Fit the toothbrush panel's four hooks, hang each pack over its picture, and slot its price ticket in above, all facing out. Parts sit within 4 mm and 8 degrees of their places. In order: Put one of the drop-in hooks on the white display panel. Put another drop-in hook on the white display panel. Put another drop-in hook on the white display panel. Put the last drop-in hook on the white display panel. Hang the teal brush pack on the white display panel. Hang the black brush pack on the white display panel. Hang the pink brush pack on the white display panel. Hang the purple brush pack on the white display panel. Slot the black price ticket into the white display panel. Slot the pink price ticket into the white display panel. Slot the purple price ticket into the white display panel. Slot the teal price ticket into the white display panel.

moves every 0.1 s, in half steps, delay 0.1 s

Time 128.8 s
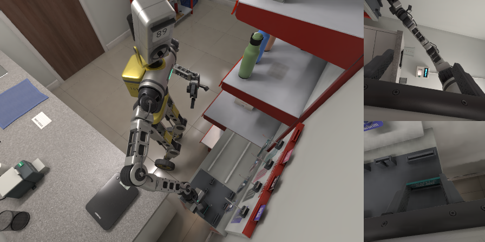C559 R521767267553574459440500420054e447670293 L506713412487487402502401513110e458723512

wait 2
R501482498500500500497
R502462501
R508440513
R518426527
R532420544
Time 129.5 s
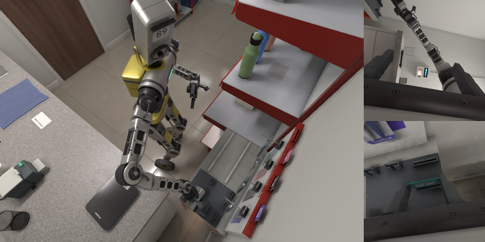C559 R523756270553574459439500420054e441666293 L506713412487487402502401513110e458723512

R541420555
R543422560
R543424562
R545424563
R545422563
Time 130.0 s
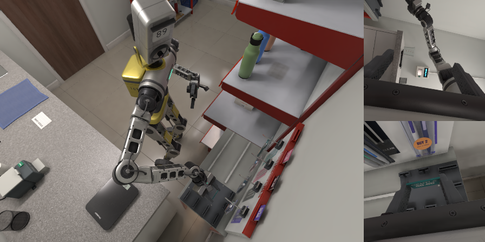C559 R534735286553575459439500420054e441664293 L506713412487487402502401513110e458723512

R545422563
R545424561e544498495
R547424562e554496495
R547422562e561496499
R545424561e567492501
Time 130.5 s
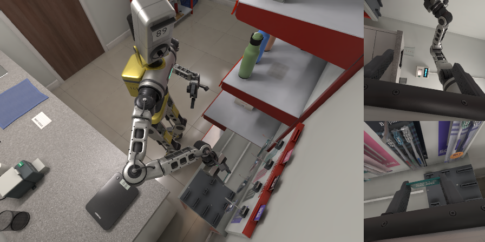C559 R546714302553574459439500420054e453663292 L506713412488487402502401513110e458723512

R548424560
R551424557
R556426554
R561426552
R564428548
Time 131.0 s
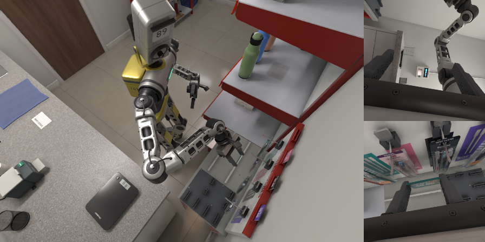C559 R560694317553575460439500420054e474659296 L506713412488487402502401513110e458723512

R570430544
R574430537
R578432532
R580434531499500497500
R586438528
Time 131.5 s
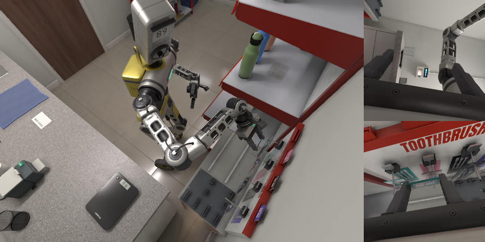C559 R580676327553575459439500421054e496651307 L506713412488487402502401513110e458723512

R587438524
R587440522
R588442520
R587452512
R580468501
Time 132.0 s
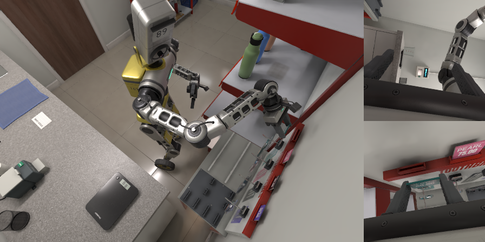C559 R603661333553575460439500421054e512643327 L506713412488487402502401513110e458723512

R559488488
R537504483
R518508485
R507506492
hold
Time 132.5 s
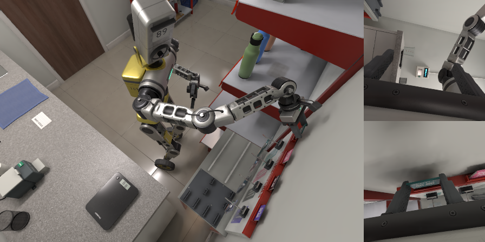C559 R612660330553574459439500420054e517642336 L506713412488487402502401513110e458723512

hold
R500504500
R500508500
R500514500
R500516500
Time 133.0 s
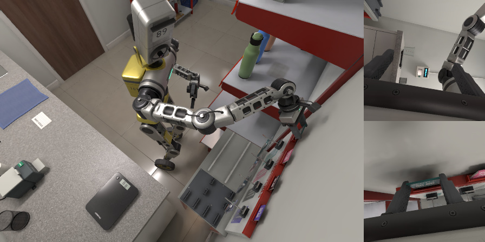C559 R613662330554574459439500420054e517643335 L506713412487487402502401513110e458723512

R500518500
R500518500
R500514500499500502500
hold
hold
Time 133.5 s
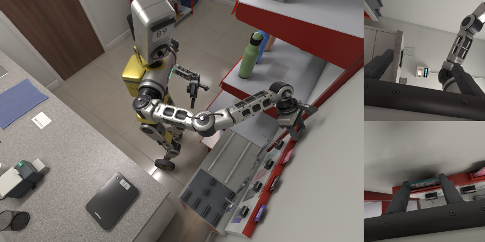C559 R613665330553574459439500421054e517645334 L506713412487487402502401513110e458723512

R500500500500500500511
hold
R500500500
hold
hold
R489496509e494490492
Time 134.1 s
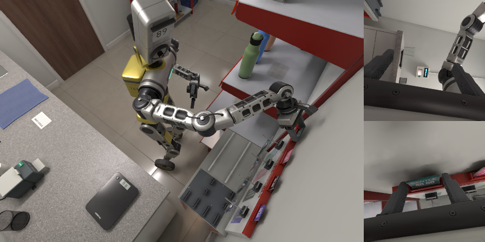C559 R613665330553574459439500421065e517645334 L506713412487487402502401513110e458723512

R475490519
R457486528
R443490534
R429498536
R421508535
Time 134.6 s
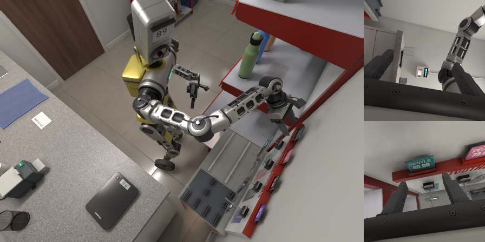C559 R600663338554574459439500420065e511644326 L506713412487487402502401513110e458723513

R422516531
R432516526
R450512519
R466508514
R483506507
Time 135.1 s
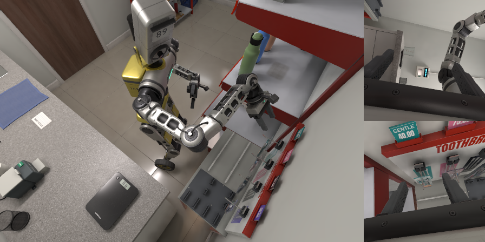C559 R585666344554574459439500420065e506645318 L506713412487487402502401513110e458723512

hold
hold
hold
R500500500
hold
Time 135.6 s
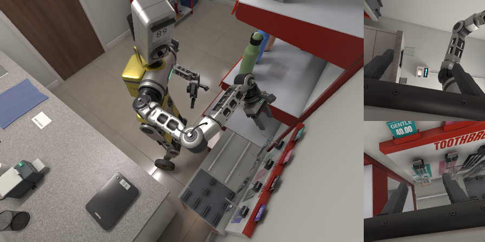C559 R584667344553574459439500421065e506646318 L506713412487487402502401513110e458723513

hold
hold
hold
hold
hold
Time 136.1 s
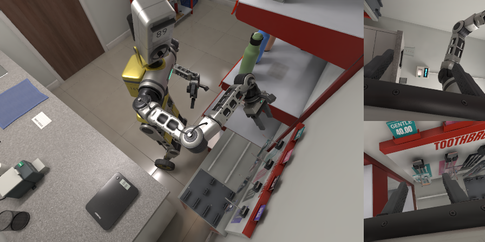C559 R584667344553574459439500421065e506646318 L506713412487487402502401513110e458723512

done
